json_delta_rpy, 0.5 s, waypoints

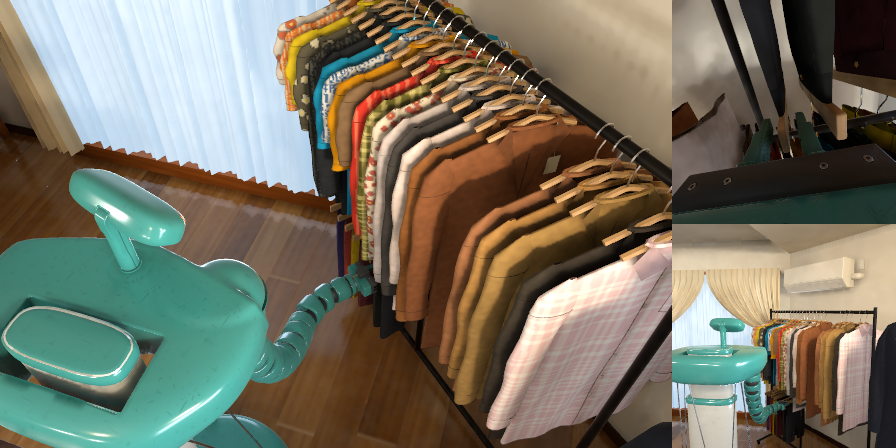R 730 -367 603, 75 -67 -2, 67 75 0, 33. Camera -470 -661 2213, 62 24 -75, 32 -95 -4

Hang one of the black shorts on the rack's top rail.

{"arm": {"position": {"x": 7.6, "y": -23.3, "z": 24.5}, "rotation": {"roll": -1.0, "pitch": -1.0, "yaw": 0.2}, "grip": 0.00}}
